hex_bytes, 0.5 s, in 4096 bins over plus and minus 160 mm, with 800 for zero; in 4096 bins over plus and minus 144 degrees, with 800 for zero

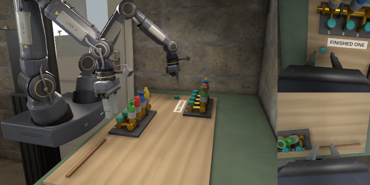R -104 303 813, 9 100 -2, -32 1 -95, 42. L 211 350 1366, 17 98 -5, -32 0 -95, 45. Base. Camera 447, -1 27 96, 100 3 0

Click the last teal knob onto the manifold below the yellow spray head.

928CC27D58007C07FF9EF7CA7E49677FD80C7FF946800800800
